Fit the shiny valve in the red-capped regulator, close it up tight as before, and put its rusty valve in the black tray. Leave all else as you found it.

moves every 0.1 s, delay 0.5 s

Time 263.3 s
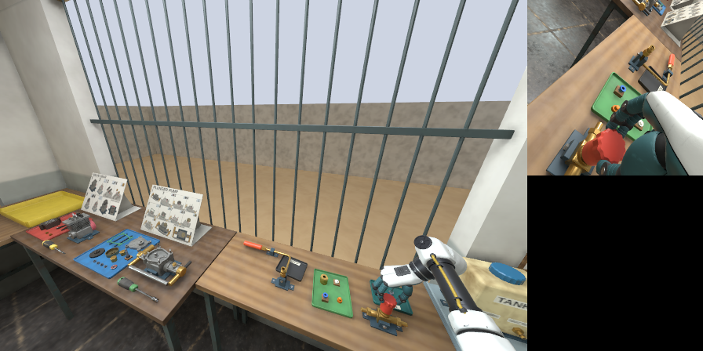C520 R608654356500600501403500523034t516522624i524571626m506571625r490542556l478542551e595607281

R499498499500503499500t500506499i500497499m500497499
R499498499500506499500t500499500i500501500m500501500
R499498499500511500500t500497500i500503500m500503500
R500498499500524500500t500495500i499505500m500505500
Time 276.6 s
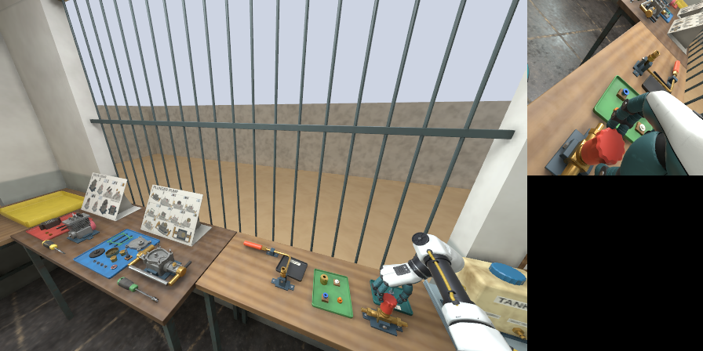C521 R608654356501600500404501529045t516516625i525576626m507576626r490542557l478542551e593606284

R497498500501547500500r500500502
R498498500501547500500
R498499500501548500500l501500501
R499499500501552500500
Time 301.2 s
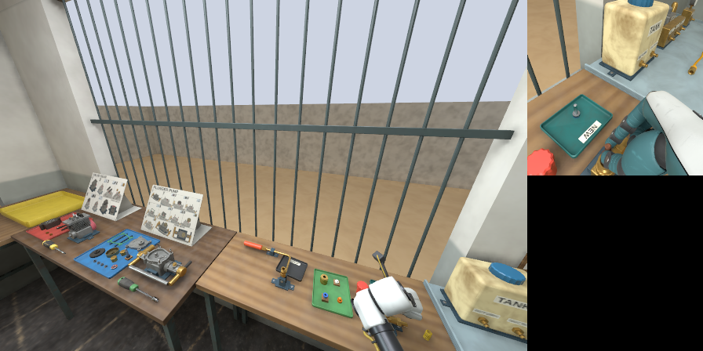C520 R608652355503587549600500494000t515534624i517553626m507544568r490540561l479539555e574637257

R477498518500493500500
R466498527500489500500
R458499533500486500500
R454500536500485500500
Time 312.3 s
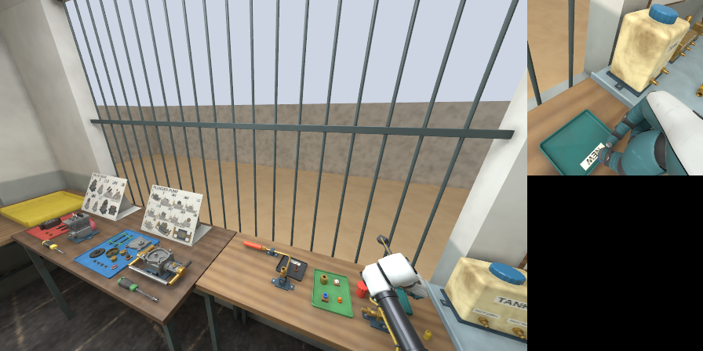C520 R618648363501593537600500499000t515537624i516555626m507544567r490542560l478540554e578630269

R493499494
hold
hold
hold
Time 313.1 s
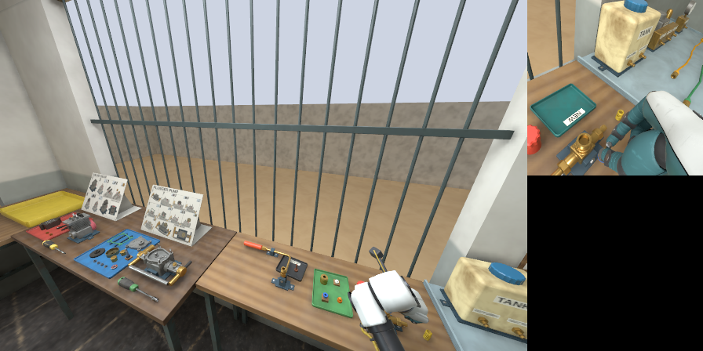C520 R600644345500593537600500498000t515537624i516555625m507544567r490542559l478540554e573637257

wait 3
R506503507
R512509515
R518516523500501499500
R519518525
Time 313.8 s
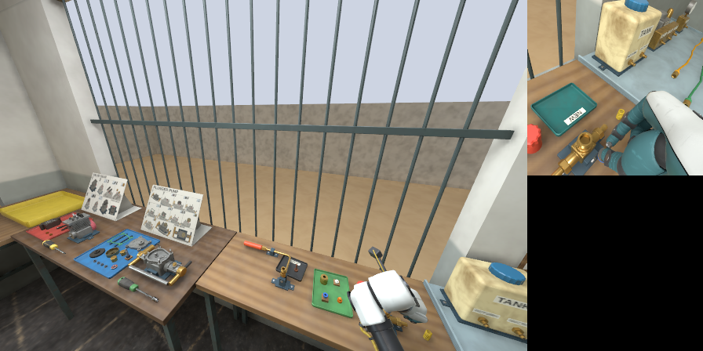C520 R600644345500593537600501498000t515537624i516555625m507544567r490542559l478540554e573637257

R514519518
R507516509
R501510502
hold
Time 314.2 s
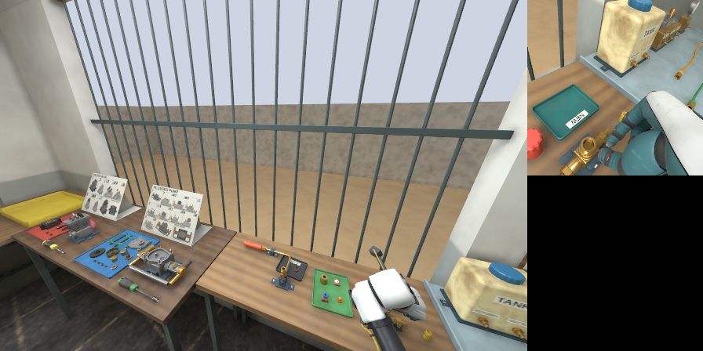C520 R603647349500593536600501498000t515537624i516555625m507544567r490542559l478540554e574637258

hold
hold
hold
R499500500
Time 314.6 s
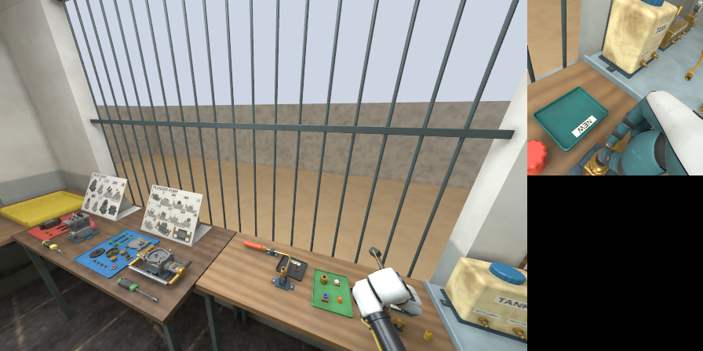C520 R608654355501593536600500498000t515537624i516555625m507544567r490542559l478540554e573635262

R499502500
R498504499
R498504499
R499505499
R499505500
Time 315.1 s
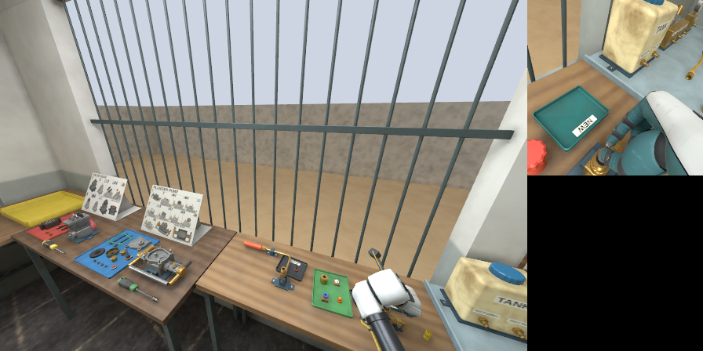C520 R608655355501593537600500498000t515537624i516555625m507544567r490542559l478540554e573636262

R499505499
R499504499
R500504499
R499503500
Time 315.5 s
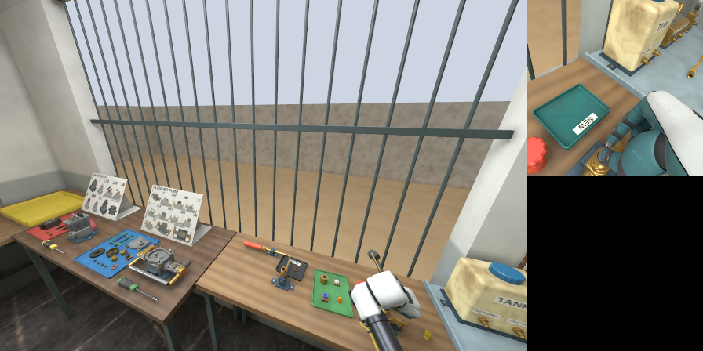C520 R608657355501593537600500498000t515537624i516555625m507544567r490542559l478540554e573636261

hold
R499498499
hold
hold
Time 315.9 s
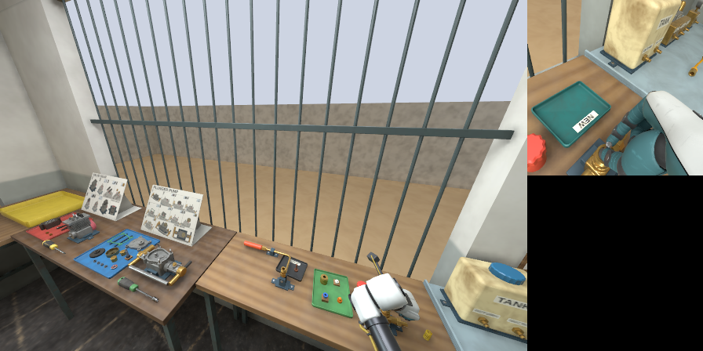C520 R608659355501593537600500498000t515537624i516555625m507544567r490542559l478540554e572636261

hold
hold
hold
Rt500504499i500496499
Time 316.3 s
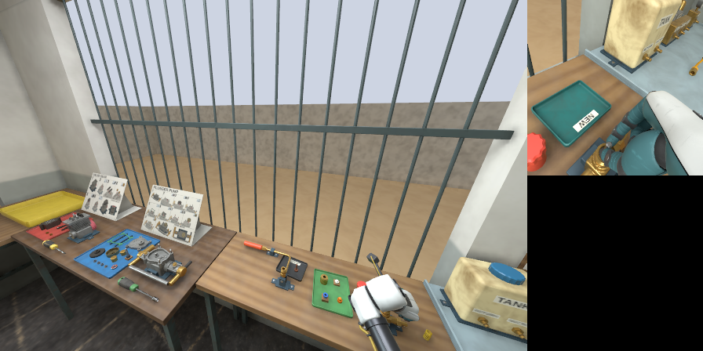C520 R608660355501593537600500498000t516537624i516555625m507544567r490542559l478540554e572637261

Rt500501500i500499500
Rt500499500i500501500
Rt500497500i500503500
Rt500495500i499507500
Rt500483499i499517499m500500502r500499503l500500502
Rt500486500i499514500m500501504r500499505
Rt500491500
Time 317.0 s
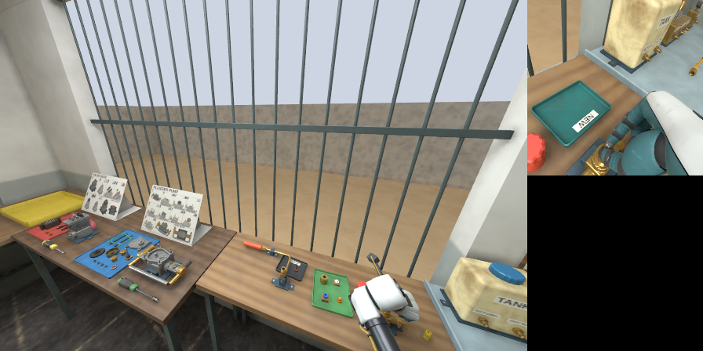C520 R608659355501593537600500498000t515536624i516555626m507544567r490542559l478540554e572637261

Rm500501503r500499503l500500502
R499498500t500501500m500500502r500500502
R499496500m500500502l500500502
R499488500l501499502
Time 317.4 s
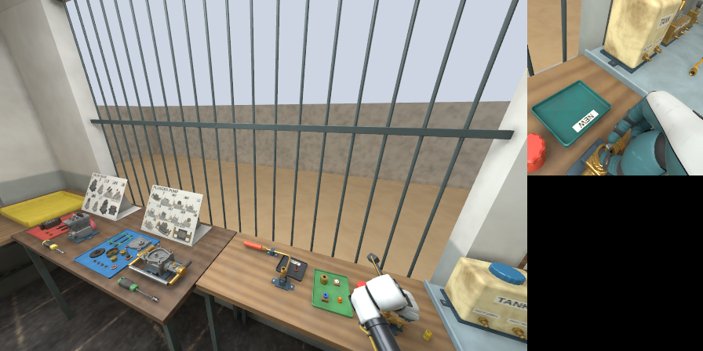C520 R608660355501593537600500498008t515530624i515563626m507544567r490541560l478540554e572637261

R501479498m500500502l501499502
R507473495501500500500
R517476491502500500500
R532489484504501500500m500499501
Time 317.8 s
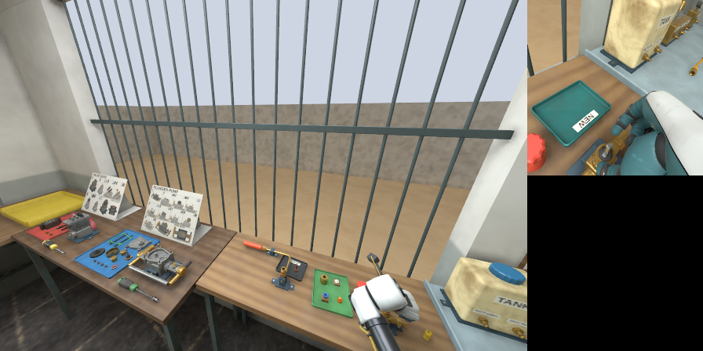C520 R608660355501593537600500498022t515521624i515572626m507544572r490540565l478540557e572637261

R544506478505502500500
R549520475505503500500
R546526477506502500500
R535531482506502500500
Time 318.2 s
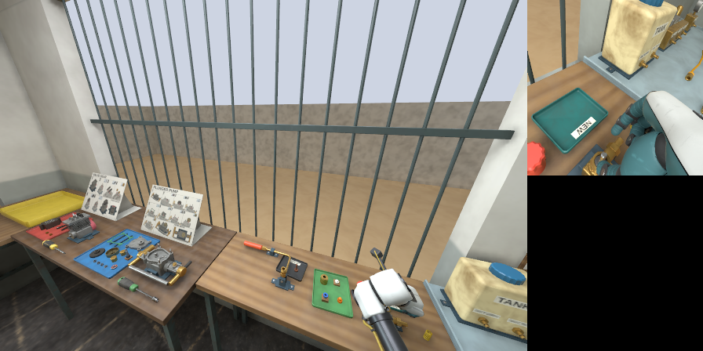C520 R610652354501593537600500498022t515522624i515572626m507544574r490540566l479539559e575635261

R524533487505502500500
R512529493
R504521497502501499500
R500511500
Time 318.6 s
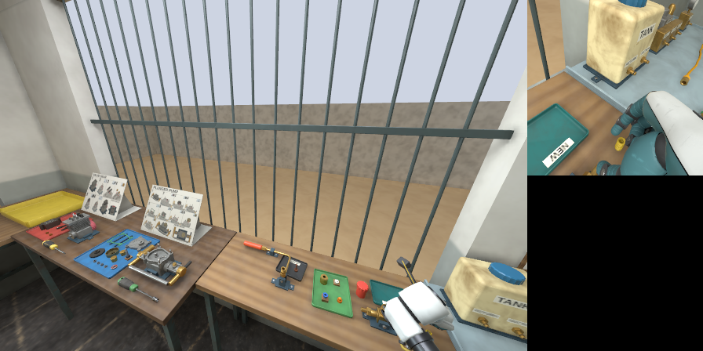C520 R626656347502590543600500495021t515522624i515572626m507543574r490540566l479539559e592628250

hold
hold
hold
hold
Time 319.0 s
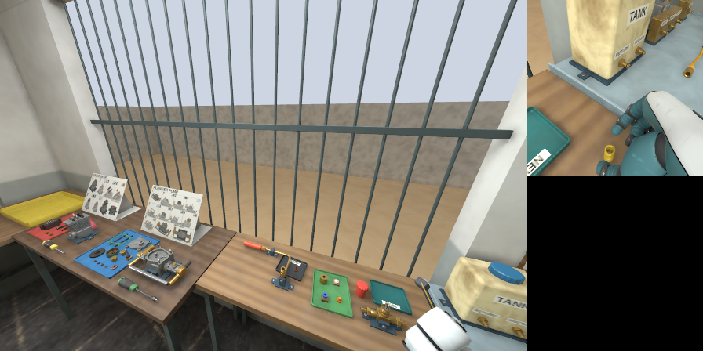C520 R635668343503588548600500493021t515522624i515572626m507543574r490540566l479539559e597625241

R500499499
R504504499501500500500
R508510498
R507513499
R503514499
R499513500
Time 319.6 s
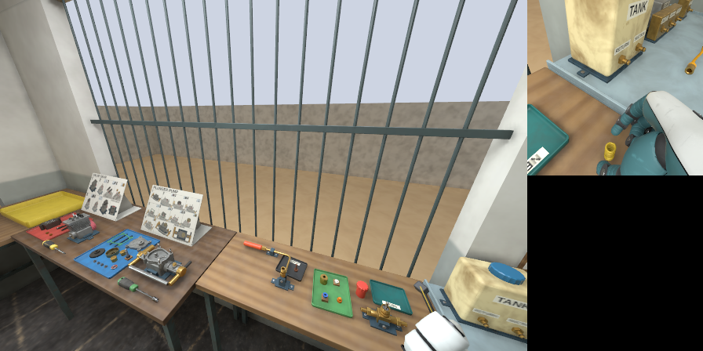C520 R635670343504587548600500493021t515522624i515572626m507543574r490540566l479539559e595627241

R498512500
R498507500
R499502500
hold
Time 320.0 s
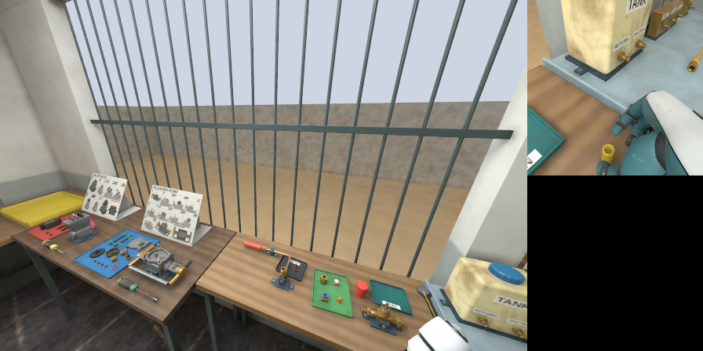C520 R638674342504587549600500493021t515522624i515572626m507543574r490540566l479539559e595627241

hold
Rt500505500i500494500
hold
Ri500494500
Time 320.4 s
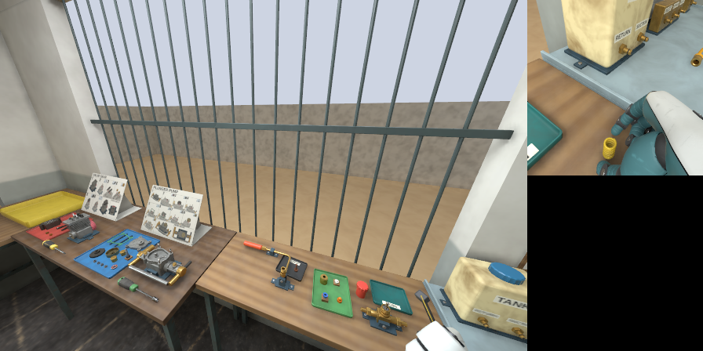C520 R638678342504587549600500493021t515522624i515572626m507543574r490540566l479539559e592629242

Rt499504500i500494500
Ri500494500
Rt500504500i501494500
Rt500504500i501493500
Rt501504500i501494500
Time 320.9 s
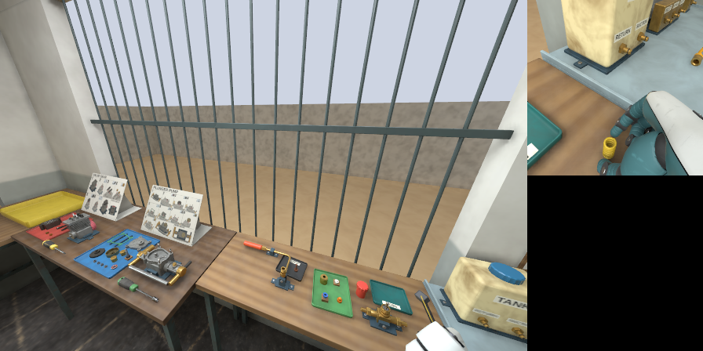C520 R638678342504587549600500493016t515525624i515568626m507543574r490540566l479539559e592629242

Rt500504500i500493500
Rt500503499i500495498
Rt500507498i501492497m500500498r500500498l500500498
Rt501511496i502490495m500500497r500500497
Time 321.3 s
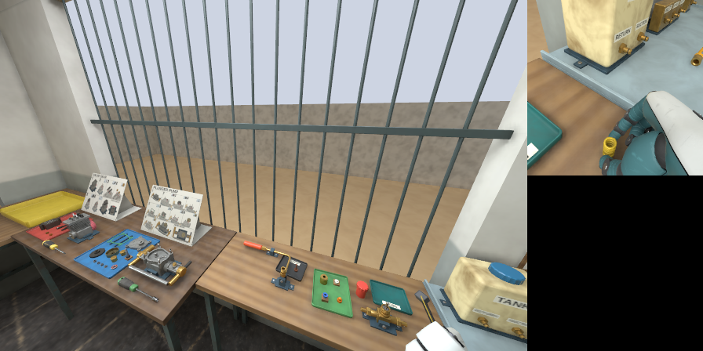C520 R638678342504587549600500493008t515529624i515561626m507543574r490540566l479539559e592629242

R499497500t501511497m500500497l501500497
R499489500t501512497i502489496m500500497r500500497
R499479500m500500497r500500497l501501497
R498466500m500500497
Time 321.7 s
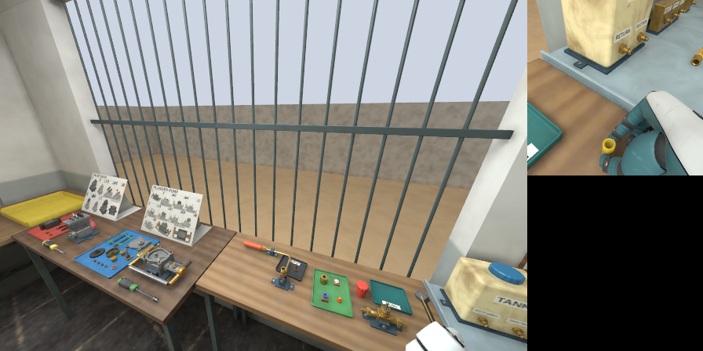C520 R638678342504587549600500493005t515530625i516557627m507543574r490540566l479539559e592629242

R495458502t501510497m500500497r499500497l500500498
R483454507m500500497l500500498
R471456512m500500497r500501497l500500498
R461460516
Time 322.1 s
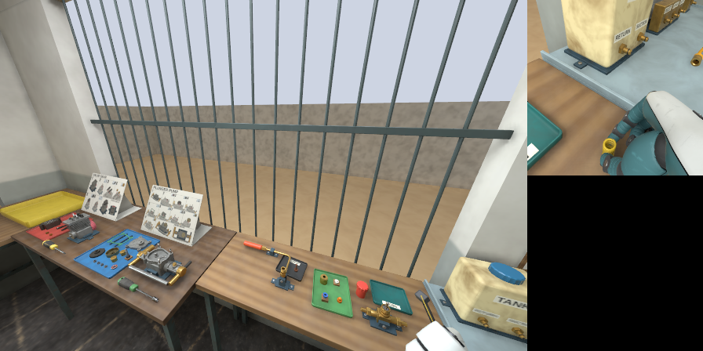C520 R638678342504587549600500492004t515531624i516557625m507543571r491540563l479539557e593629242

R457464518499499500500m500500497r500501498l500501498
R456470519
R457477518500499500500
R461490516m500501499r500501499l500501499
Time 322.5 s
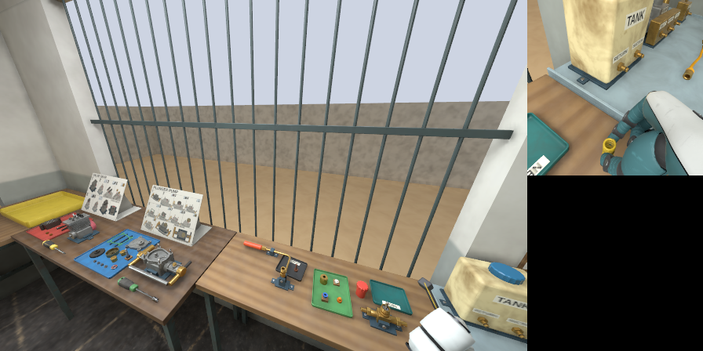C520 R636663343504587549600500492004t515531624i516557626m507543567r490540559l479540554e599624241

R467501513
R479509508
R490512503
R498508500
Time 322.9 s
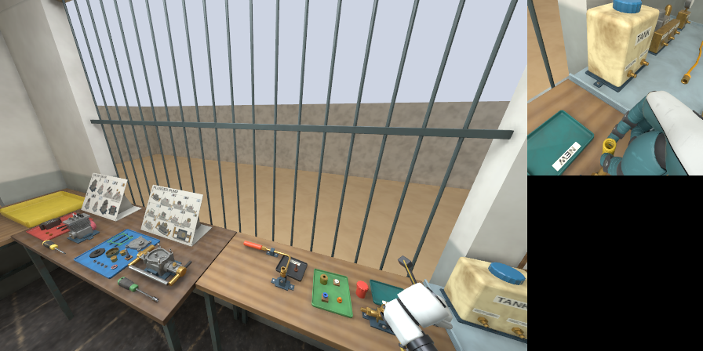C520 R621650350503587549600500493004t515531624i516557626m507544564r490541557l479541552e590629250

R500503499
hold
hold
R498498500
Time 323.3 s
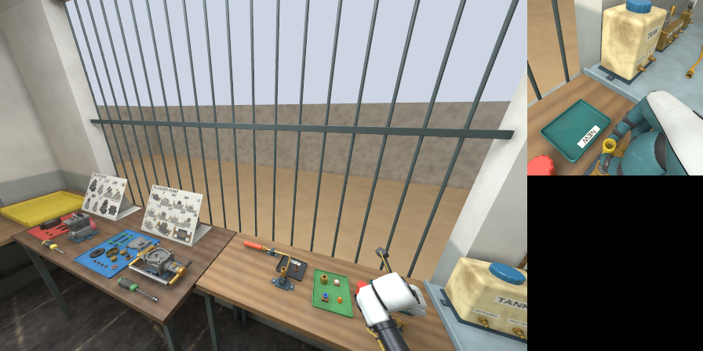C520 R608649355503587549600500494004t515531624i516557626m507544563r490542556l478542551e576636257

R498500500
R499502500
R500504500
R500505500
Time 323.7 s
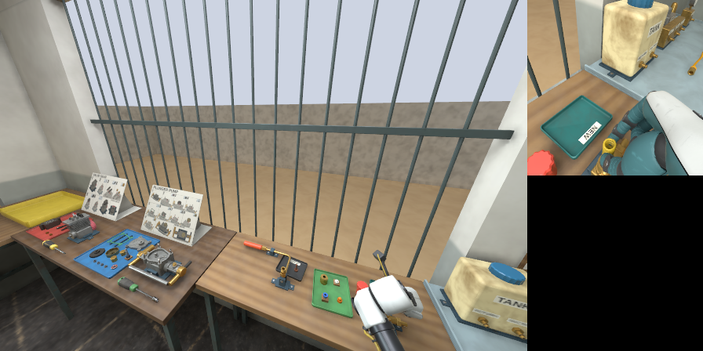C520 R608651355503587549600500494004t515531624i516557626m507545563r490542556l478542551e574637257

R499505500
R499505499
R499505499t502511498r499501500
R499505499
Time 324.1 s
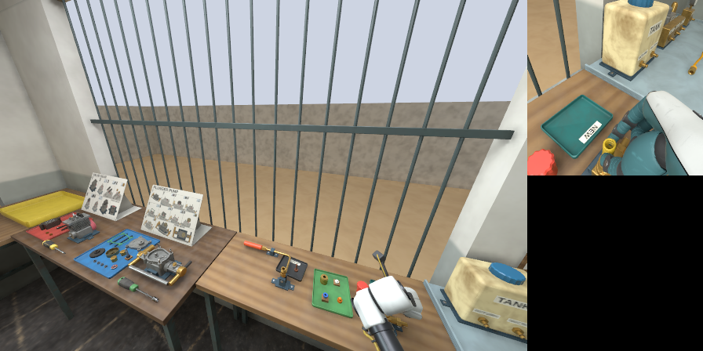C520 R608652355503587549600500494004t515531624i516557626m507545563r490542556l478542551e574637257

R499505500
R499505500
R499505499
R499505499
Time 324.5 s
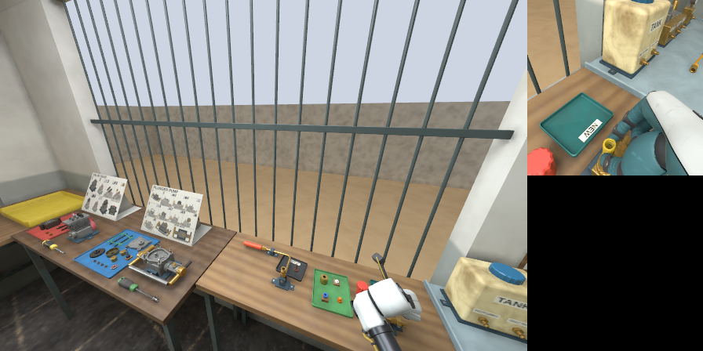C520 R608655355503587549600500494004t515531624i516557626m507545563r490542556l478542551e574637256

R499504500
R499504500
R499504500
R499504499
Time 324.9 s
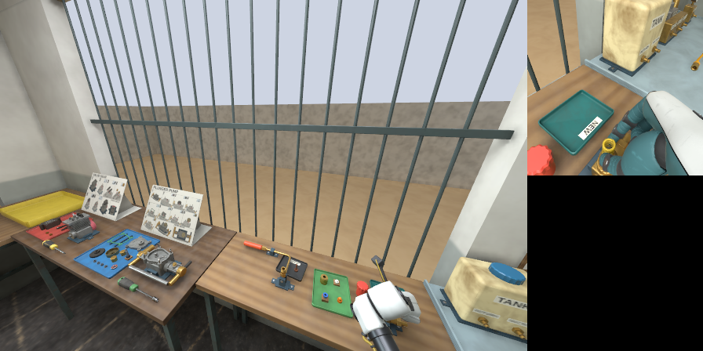C520 R608657355503587549600500494004t515531625i516557626m507545563r490543556l478542551e573638256

R499502499
hold
hold
hold
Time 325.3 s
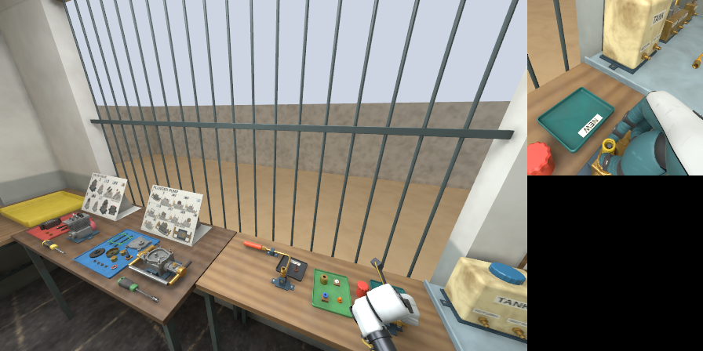C520 R608660355503587549600500494004t515531625i516557626m507545563r490543556l478542551e572638255

Rt501507498i501493498
Rt500502500i500498500
Rt500498500i500501500
R499499500t500496500i500503499
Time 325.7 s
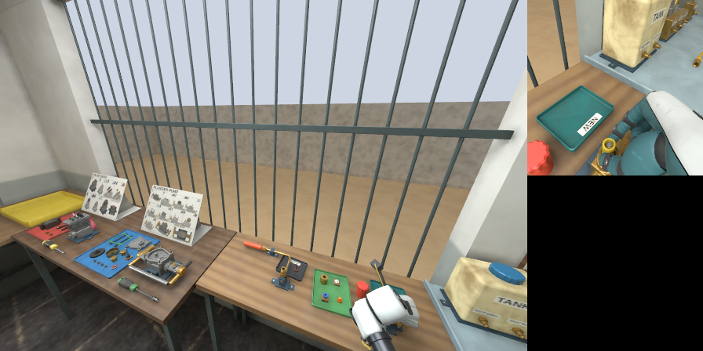C520 R608661355503587549600500494004t516531625i516557626m507545563r490543556l478542551e572638255

Rt500493499i499508499m500500501r500500501l500500501
Rt500489499i499515499m500500502r500497503l500498504
Rt499494500i499511500m500499507r500498506l500499503
Rm499500506r500499504l501498505
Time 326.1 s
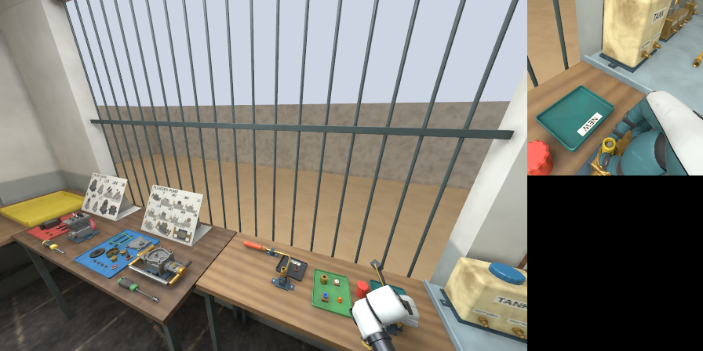C520 R608661355503587549600500494005t516531625i516558626m507545563r490543556l478542551e572638255

Rm499500506r500500503l501500503
Rt500501500m500500505r500500502l500500503
R499496500i500499500m500499504r500500502l500500502
R499488500i500499500m500500502r500500502
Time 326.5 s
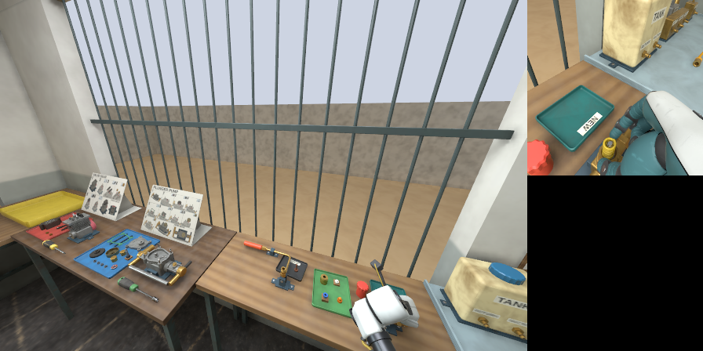C520 R608661355503587549600500494019t516522624i515569625m507544565r490541558l478541553e572638255

R499478500m500500501r500500502l501500501
R499471501r500500502l501500501
R498471506498497499500r500500502
R495477518492487497500l500499501
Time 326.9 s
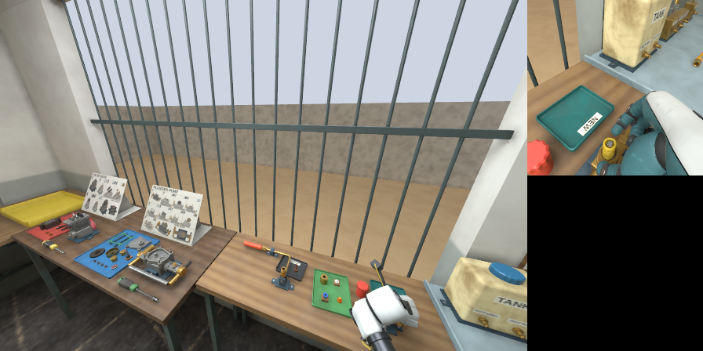C520 R608661355503587549600500494021t515522625i515572625m506544572r490541563l478540557e572638255

R492486531487477495500
R490497539483471494500
R489505542482468493500
R489510542482467492500
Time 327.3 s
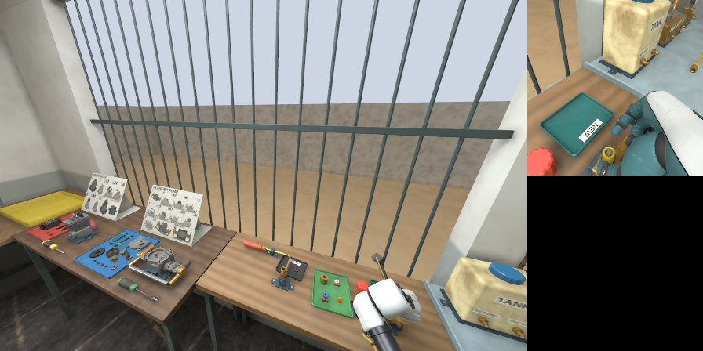C520 R608653356503587549600500494020t515522625i515571625m506543574r490541565l479540558e573637257

R489513539482468492500
R490517531484471493500
R493519521487476494500
R496518511490482496500
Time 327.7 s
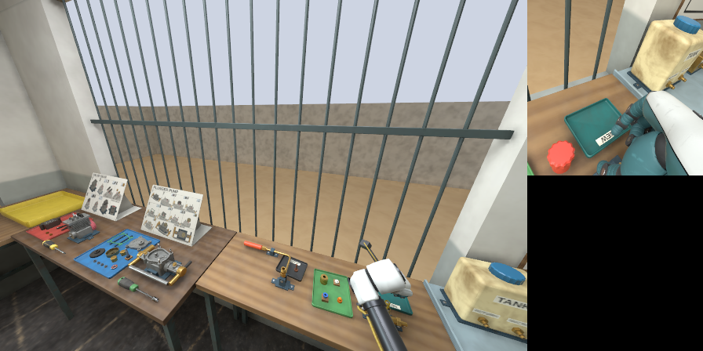C520 R605650367496594533597496524020t515522625i515571625m506543574r490541566l478539559e572634268

R498513504494488497500
R498506500497493498500
hold
R499498499
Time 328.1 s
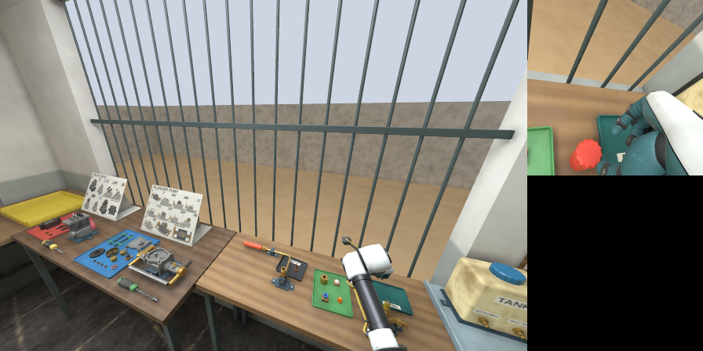C521 R602656380497600508579497561020t515522625i515571625m506543574r490541566l478539559e566627282

hold
hold
Rt500499500i500503501m500500502
Rt500490502i500513502m499499514
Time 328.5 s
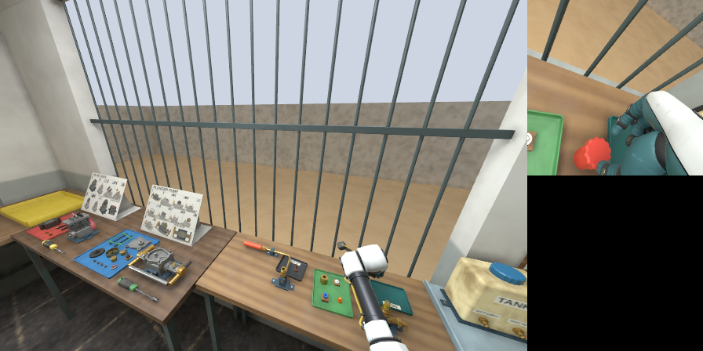C521 R601661382500600500569500573020t515522625i515571625m506543574r490541566l478539559e565625286

Rt500478501i504522501m498515536
Rt500471499i506525499m498545547
Rt500475497i506520498m500556536
Ri505512498m502547516
Ri503506498m502526501
Rm501511499
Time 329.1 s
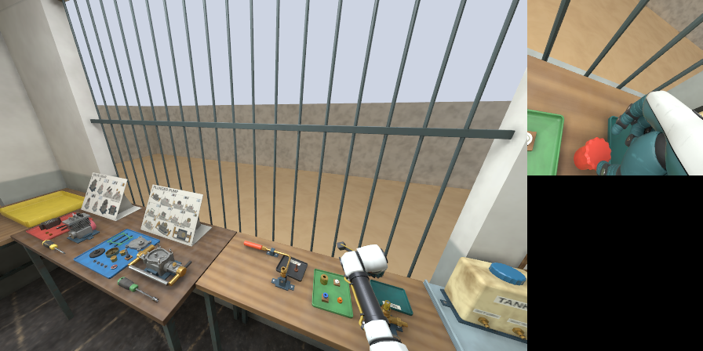C521 R601661382500600500569500573024t515520625i515576626m506542578r490541566l478539559e565625286

hold
hold
hold
hold
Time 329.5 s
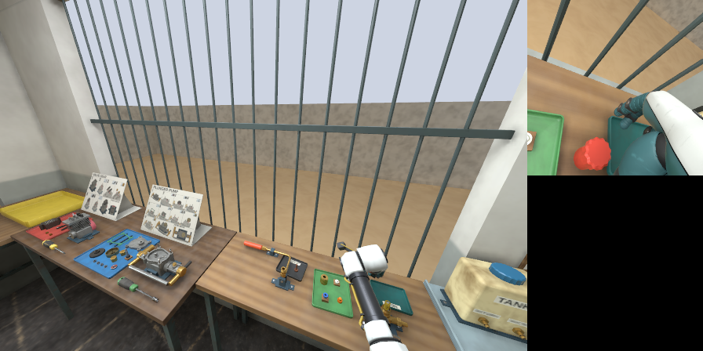C520 R601661382500600500569500573095t515490624i522603625m505595626r490541566l478539559e565625286

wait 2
R500505498t500506502i501500500m500497500
R500510498t500517502i501491500m500488500
R500514498t500516501
R500512499i500493499m500488500
R499511498t500507499i500493499m500488500
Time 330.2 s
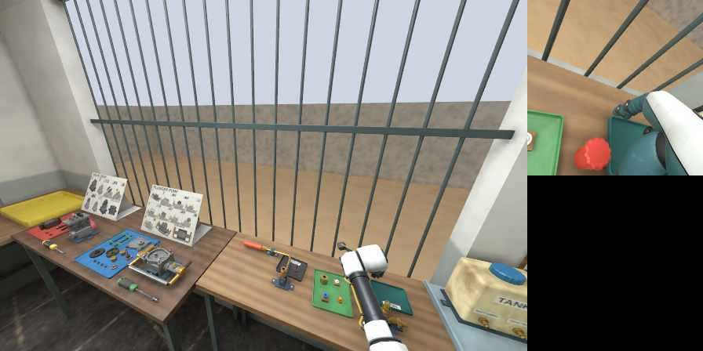C520 R602661382500600500569500573096t515488623i523601626m506606625r490541566l478539559e565625286

R499510499t500505500i500490500m500488500
R499509499t500507500i500491500m500495500
R499508499i500496500m500496500
R499504499t500502500i500501500
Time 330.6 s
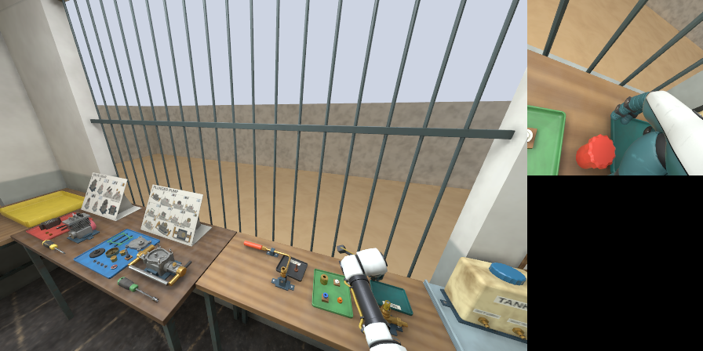C520 R602665382500600500569500573075t515503625i524592626m506595625r490541566l478539559e564625286

Rt500505500i500498500m500495500r500500499l501500499
Rt500501500i500498500m500499500r500499500l501500500
Rt500506499i500495499m500497499r500500499l501500499
Rt500499500i500500499m500501500r500500501l500500501
